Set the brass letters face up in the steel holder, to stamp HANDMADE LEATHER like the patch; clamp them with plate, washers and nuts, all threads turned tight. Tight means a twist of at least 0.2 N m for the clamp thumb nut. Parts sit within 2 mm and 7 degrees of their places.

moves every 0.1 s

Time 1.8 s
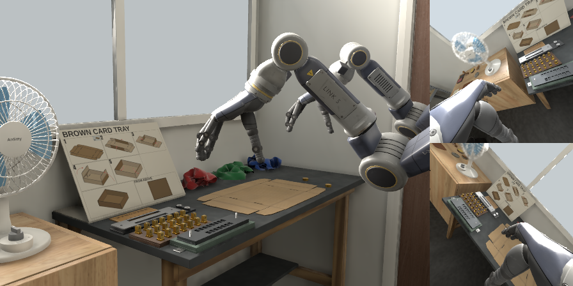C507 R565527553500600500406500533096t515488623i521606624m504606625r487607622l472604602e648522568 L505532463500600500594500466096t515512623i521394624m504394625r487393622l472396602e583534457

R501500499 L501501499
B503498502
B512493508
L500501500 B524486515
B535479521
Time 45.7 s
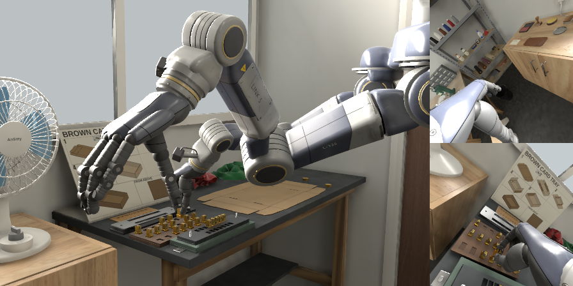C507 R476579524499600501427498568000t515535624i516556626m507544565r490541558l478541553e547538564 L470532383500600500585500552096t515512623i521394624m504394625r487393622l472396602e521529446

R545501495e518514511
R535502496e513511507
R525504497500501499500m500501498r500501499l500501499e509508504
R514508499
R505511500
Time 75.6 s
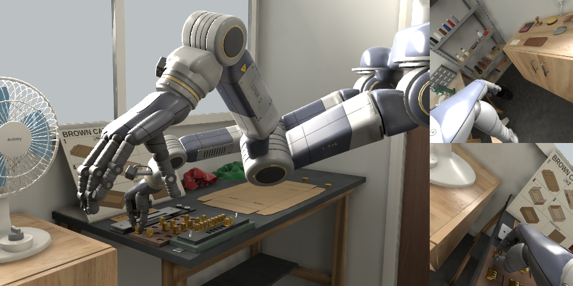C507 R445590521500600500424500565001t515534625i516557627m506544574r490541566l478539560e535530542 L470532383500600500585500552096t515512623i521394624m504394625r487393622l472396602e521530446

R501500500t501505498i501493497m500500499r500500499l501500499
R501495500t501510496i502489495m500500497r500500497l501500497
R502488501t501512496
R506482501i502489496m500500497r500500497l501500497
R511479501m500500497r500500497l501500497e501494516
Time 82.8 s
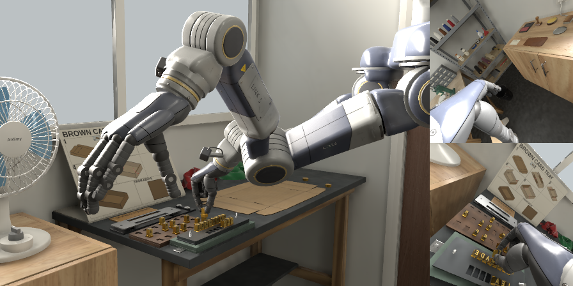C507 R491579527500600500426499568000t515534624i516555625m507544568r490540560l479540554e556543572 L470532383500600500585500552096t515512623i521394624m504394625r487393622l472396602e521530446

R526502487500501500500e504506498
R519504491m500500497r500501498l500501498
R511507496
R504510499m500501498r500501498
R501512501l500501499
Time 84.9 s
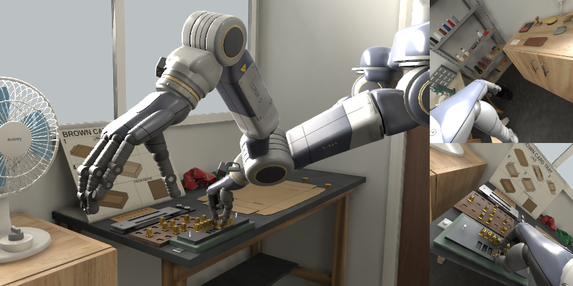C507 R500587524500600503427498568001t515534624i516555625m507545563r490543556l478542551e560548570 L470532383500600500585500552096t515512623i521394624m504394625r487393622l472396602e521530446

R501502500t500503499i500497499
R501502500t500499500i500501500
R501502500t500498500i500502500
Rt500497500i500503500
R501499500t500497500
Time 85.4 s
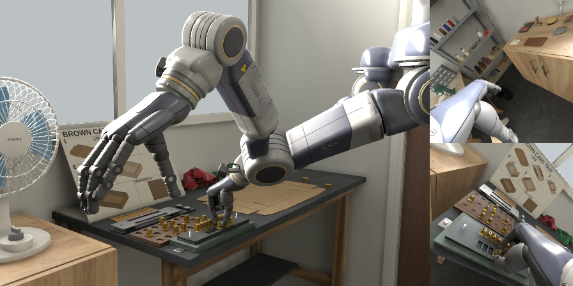C507 R500587524500600503427498568004t515532624i516558625m507545563r490543556l478542551e560548570 L470532383500600500585500552096t515512623i521394624m504394625r487393622l472396602e521529446

R501497500t500498500i499504500m500500502r500499501l500499501
R501494500t500499500r500499502l500500503
R501491500t500501500m500499507r500498506l500499503e495494502
R499490500t500499500i500502500m500497506r500499504l501497504
R491494502m499499506r500499507l501498505
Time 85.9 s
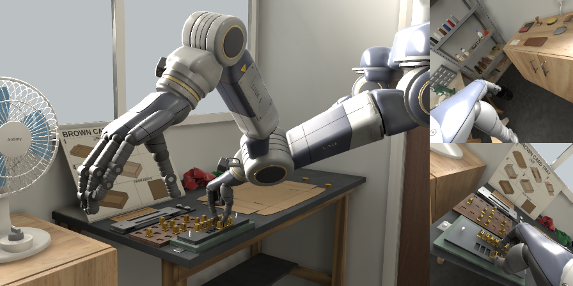C507 R500583524500600503427498568007t515531624i515563625m507543569r490541561l478540555e559546571 L470532383500600500585500552096t515512623i521394624m504394625r487393622l472396602e521530446

R482498505t500499500m499500505l500500503
R473500509499499501500r500499503l500501503
R466501511r500500502e490489500
R462500512e486486498
R461500512500499500500e486488495
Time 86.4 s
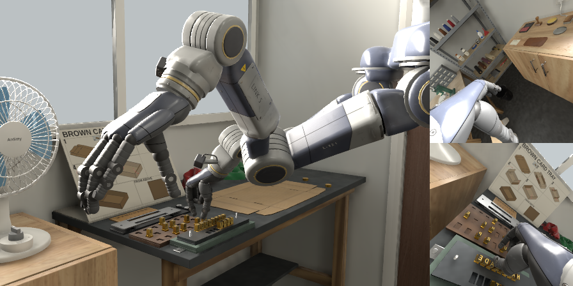C507 R484583528499600502426498568009t515530624i516564625m506543574r490541566l478540559e553541570 L470532383500600500585500552096t515512623i521394624m504394625r487393622l472396602e521530446

R465503511499499500500e488491494
R470506510499499501500e490492494
R477506508l501499500
R484503506
R492502502
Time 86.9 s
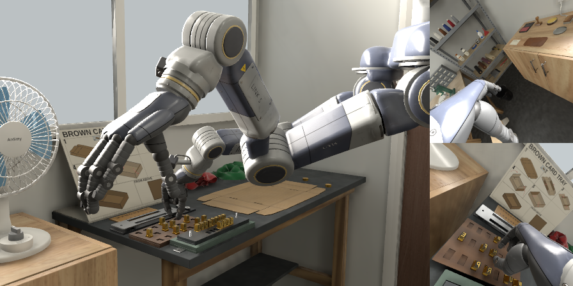C507 R468585533500600501425499567009t515530624i516564625m506543574r490541566l479539560e548537566 L470532383500600500585500552096t515512623i521394624m504394625r487393622l472396602e521530446

hold
hold
hold
R501507500
R501513500t500504500i500496500
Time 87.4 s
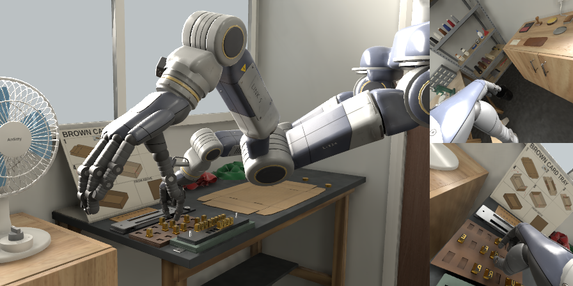C507 R467587533499600501425499567008t515530624i516563625m506543574r490541566l479539559e548538566 L470532383500600500585500552096t515512623i521394624m504394625r487393622l472396602e521530446

R501512500i500495500
R500508500t500504500i500495500
R500505500t500504500i501495500m500500501
Rt500504500i501495500
Rt500499500i500497500
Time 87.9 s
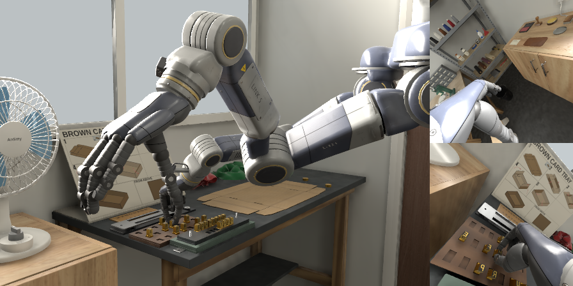C507 R467590533499600501425498567001t515534625i516557626m506543574r490541566l479539559e549539565 L470532383500600500585500552096t515512623i521394624m504394625r487393622l472396602e521529446

R501499500t500504498i500495498m500500499r500500499
R501494500t501509497i501491496m500500497r500500497l500500498
R502489500t501513496i502490496
R505483499m500500497r499500497l501500497
R510480496m500500497r499500497e499493506
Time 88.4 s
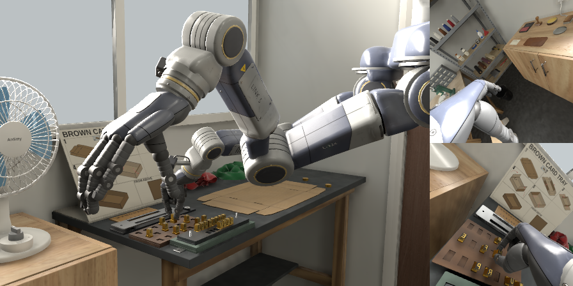C507 R469584532499600501425498567000t515535624i516556625m506543571r490541563l479539557e549538566 L470532383500600500585500552096t515512623i521394624m504394625r487393622l472396602e521530446

R520482491m500500497r500500497l501501497e502496507
R530487487500501500500m500500497r500500497e506503506
R537494483m500500497r500500497l500500498e509508504
R540499482m500500497l500500498e509511502
R539501482500501500500t502511497m500500497r500501497e508510501
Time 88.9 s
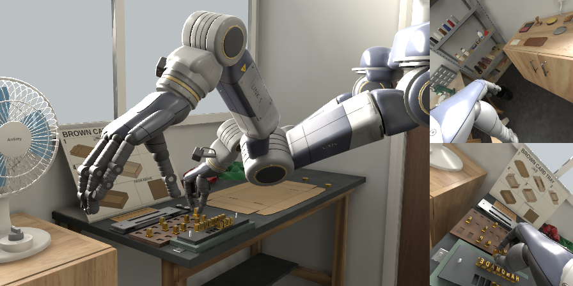C507 R487579525498600501426498567000t515535624i517556625m506544566r490540559l479539553e552540569 L470532383500600500585500552096t515512623i521394624m504394625r487393622l472396602e521530446

R535502484
R527502488m500501498l500501499
R520504491500501499500
R511507496m500501498r499501499l500501499
R504510499
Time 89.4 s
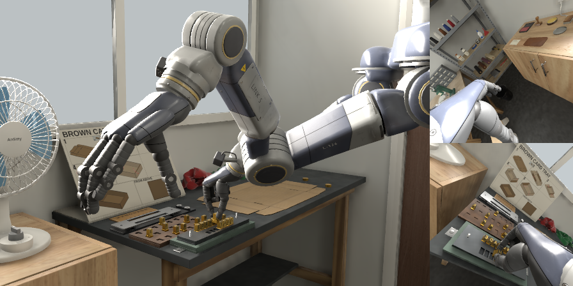C507 R498581520499600501427498569000t515535624i516556625m506545563r490542557l478541551e555545568 L470532383500600500585500552096t515512623i521394624m504394625r487393622l472396602e521530446

R502512501
R502512501
R501507501
hold
hold
R501501500501499499500
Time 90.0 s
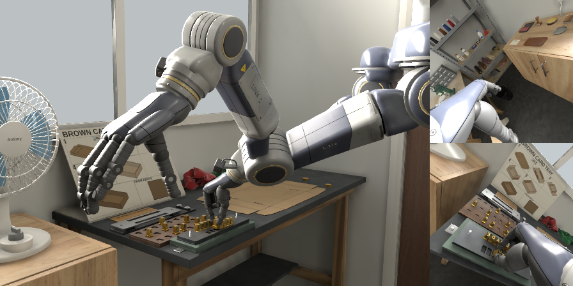C507 R498585520499600501427498569000t515535624i517556625m506545563r490542556l478541551e557547568 L470532383500600500585500552096t515512623i521394624m504394625r487393622l472396602e521530446

R501502500502499499500
R500503500
R500503500
R501504499
R501504500
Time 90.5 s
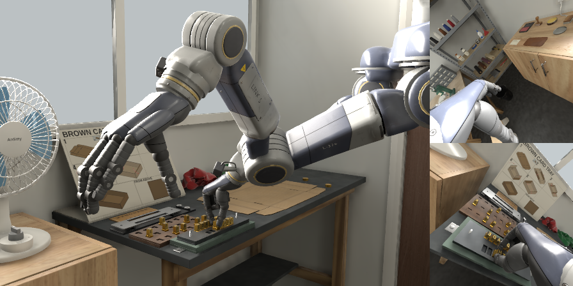C507 R498586520500600503427498568000t515535624i517556625m506545563r490542556l478541551e557547568 L470532383500600500585500552096t515512623i521394624m504394625r487393622l472396602e521530446

R501503500
hold
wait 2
R501501500t501505498i501495498
R501502500t500499500i500499500
R501502500t500498500i500501500
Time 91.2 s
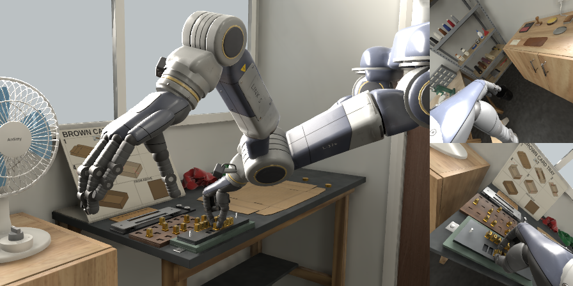C507 R498587520500600503427498568002t515534624i517557625m506545563r490542556l478541551e557547568 L470532383500600500585500552096t515512623i521394624m504394625r487393622l472396602e521530446

Rt500498500i500503500
Rt500497500i499504500
R501500500
R501497500t500499500i499503500m500500502r500499502l500499502e497495502
R501494500m500499507r500499506l500499505
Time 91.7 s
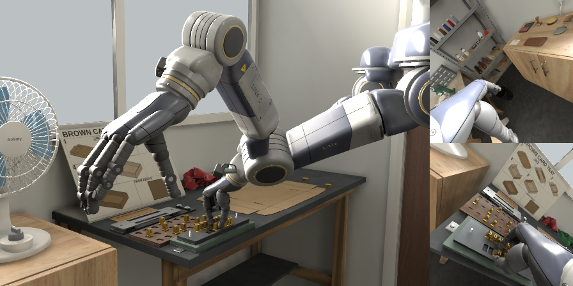C507 R498586520500600503427498568007t515531624i516561626m506545563r490542557l478541552e557546568 L470532383500600500585500552096t515512623i521394624m504394625r487393622l472396602e521530446

R501491500m500499505
R499490500t500499500i500502500m500498505
R488493499m500498504r500500502l501500502
R475498497500499500500m500499504r500500502
R463501496r500500502l500500502
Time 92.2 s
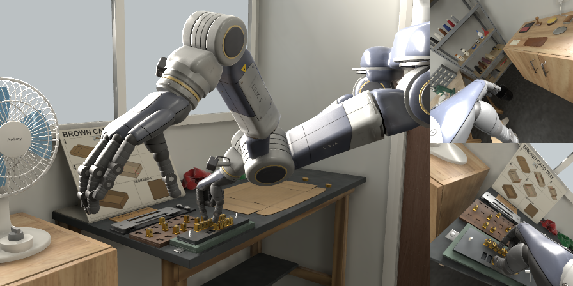C507 R492583520500600503426498568008t515530624i516564626m506542572r490541563l478540557e553544566 L470532383500600500585500552096t515512623i521394624m504394625r487393622l472396602e521530446

R454501495499499501500m500501502r500500502l500500502e478485484
R449500494e475481481
R447500495e476481476
R451501495499499501500m500501501r500499501e479483474
R457503495l501499500e483485474
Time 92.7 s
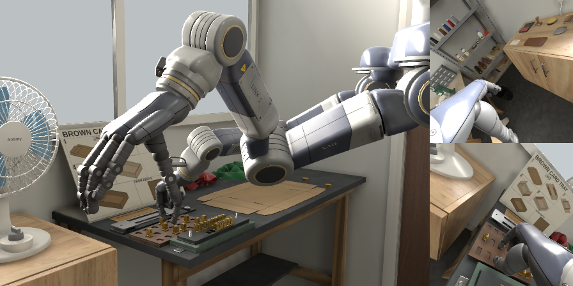C507 R465583516500600502425499567009t515530624i516564626m506543574r490541565l478540559e540534554 L470532383500600500585500552096t515512623i521394624m504394625r487393622l472396602e521529446

R468505497
R478506498
R489504499
hold
R501500501
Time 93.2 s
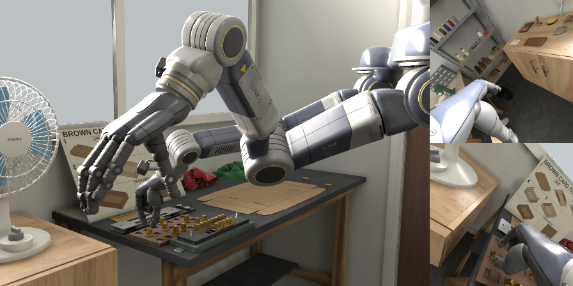C507 R454585515500600501425499566009t515530624i516564626m506544574r490540566l479539559e537531545 L470532383500600500585500552096t515512623i521394624m504394625r487393622l472396602e521530446

R501500501500500501500
R501502501
R501507501
R501512501t500503500i500495500
R501512500t500504500
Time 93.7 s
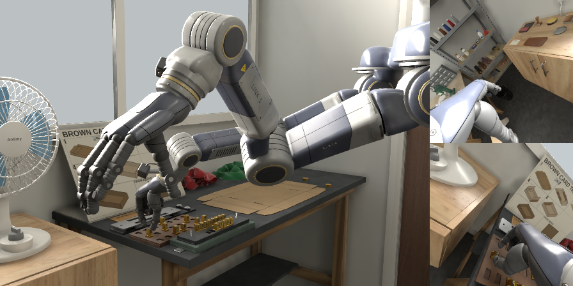C507 R454587515499600501425498566008t515530624i516563626m506544574r490540566l479539559e537532545 L470532383500600500585500552096t515512623i521394624m504394625r487393622l472396602e521529446

R501508500t500504500i500494500
R501504500t500504500i501494500
R501502500t500504500i501494500
Rt500501500i500497499
R501500500t501505498i501494497m500500499r500500499
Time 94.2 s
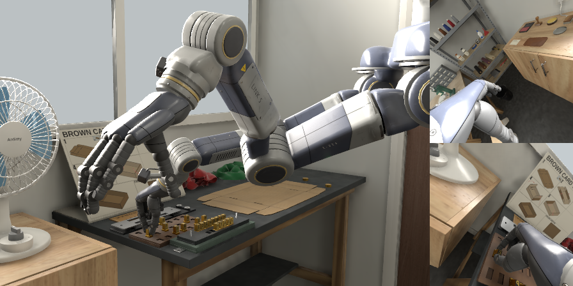C507 R454590515499600501425498566001t515534625i516557626m506544574r490540566l479539559e537533545 L470532383500600500585500552096t515512623i521394624m504394625r487393622l472396602e521529446

R501495500t501509497i502490496m500500497r500500497l500500498
R502488500t501511496i502489496l501500497
R505482500m500500497r500500497
R510481501t501511497m500500497r500500497l501501497
R520483501m500500497r500500497e504499517
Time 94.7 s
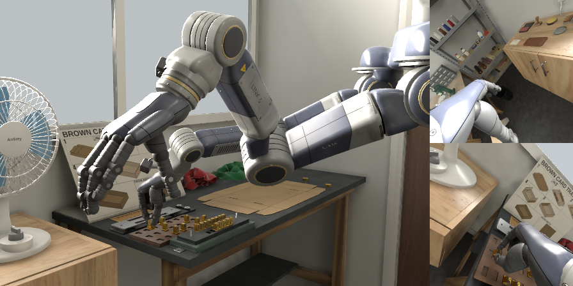C507 R456583515499600501425498566000t515535624i516556625m506544570r490540562l479539556e537532548 L470532383500600500585500552096t515512623i521394624m504394625r487393622l472396602e521529446

R531487501500501500500m500500497r500500497l500500498e508503522
R539494501m500500497r500501497l500500498e513510522
R543499501e516514521
R545501501m500500497r500501498l500501498e517514519
R545501501500501499500e517513516
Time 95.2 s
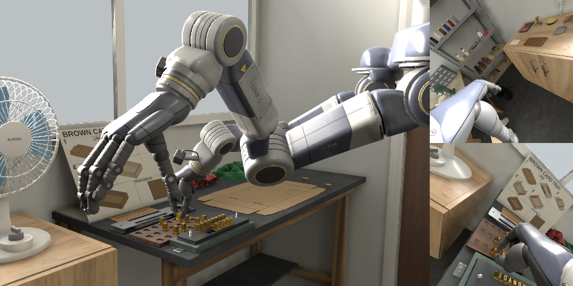C507 R476579516498600501426498567000t515535624i516556625m507544566r490541558l479540553e545537560 L470532383500600500585500552096t515512623i521394624m504394625r487393622l472396602e521530446

R542501501e516512513
R538502500m500501498r500501499l500501499e514511511
R529502500500501499500
R520503501
R511507501r499501499
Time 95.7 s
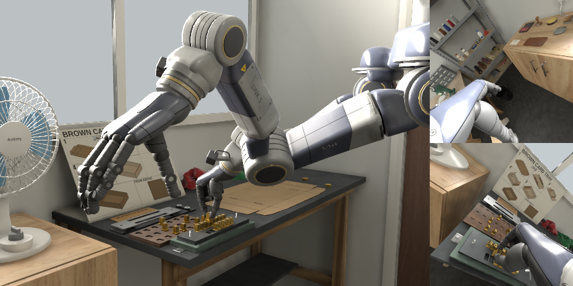C507 R494579517499600501427498568000t515535624i516556625m507545563r490542557l478541551e552543565 L470532383500600500585500552096t515512623i521394624m504394625r487393622l472396602e521530446

R505511500500500500500
R502513501
R501511501
R502507501
hold
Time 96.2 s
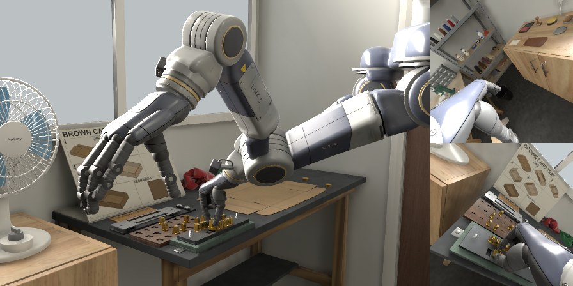C507 R495585517499600501427498568000t515535624i516556625m507545563r489542556l478541551e554546566 L470532383500600500585500552096t515512623i521394624m504394625r487393622l472396602e521530446

hold
hold
R500501499500499499500
R501501499501498499500
R501502500
R501503500
